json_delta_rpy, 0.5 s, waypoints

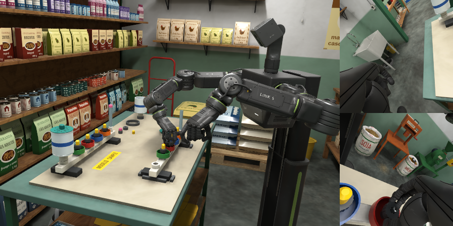R 513 3 104, 1 -1 -100, -60 80 -1, 23, tips 12 16 104, 20 52 106, 5 52 105, -8 34 55, -18 32 50. L 531 407 263, 0 -1 -100, -98 -20 1, 28, tips 13 -11 90, 13 -68 92, 5 -37 62, -9 -34 55, -18 -33 50. Base. Camera 814 1207 598, -23 -93 -28, -97 23 5

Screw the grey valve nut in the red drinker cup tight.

{"right": {"position": {"x": 1.6, "y": -0.2, "z": -0.3}, "rotation": {"roll": 0.5, "pitch": -0.3, "yaw": -60.1}, "grip": 0.06, "thumb": {"thumb_x": 2.1, "thumb_y": 22.9, "thumb_z": -5.9}, "index": {"index_x": -2.1, "index_y": -11.9, "index_z": -4.2}, "middle": {"middle_x": -0.7, "middle_y": -11.5, "middle_z": -5.2}, "ring": {"ring_x": 0.0, "ring_y": 0.0, "ring_z": -3.0}, "little": {"little_x": 0.5, "little_y": 0.5, "little_z": -2.0}}, "left": {"position": {"x": -0.3, "y": -1.4, "z": 0.7}, "rotation": {"roll": 0.1, "pitch": 0.0, "yaw": 0.0}, "grip": 0.36, "thumb": {"thumb_x": -0.6, "thumb_y": 0.1, "thumb_z": -0.1}, "index": {"index_x": 0.0, "index_y": -0.1, "index_z": 0.0}, "middle": {"middle_x": 0.0, "middle_y": 0.0, "middle_z": 0.1}, "ring": {"ring_x": -0.1, "ring_y": -0.1, "ring_z": -0.4}, "little": {"little_x": 0.3, "little_y": 0.0, "little_z": -0.7}}}
